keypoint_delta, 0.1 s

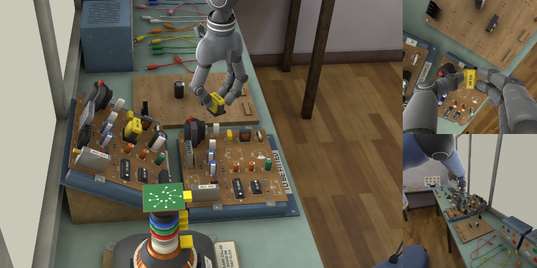R 54 703 990, 0 100 0, 83 0 56, 25, tips 0 -23 176, 15 25 178, -15 25 178. Base. Camera 1591, 2 64 77, 100 -3 0

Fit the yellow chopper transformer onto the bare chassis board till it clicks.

R523500447510500514492499485t500511496i500492498m500491498
